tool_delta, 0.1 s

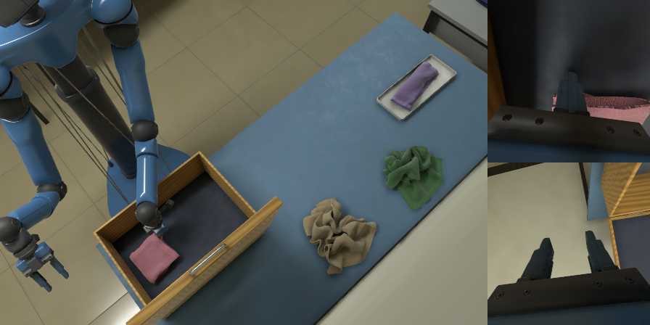R -679 1290 227, 46 70 -55, 77 1 64, 51. L -434 1580 464, 0 100 -1, 64 -1 -77, 0. Base. Camera 2425, -6 90 43, 100 7 0

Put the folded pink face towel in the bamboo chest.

R500500500 L503489502501500500500 B500500500
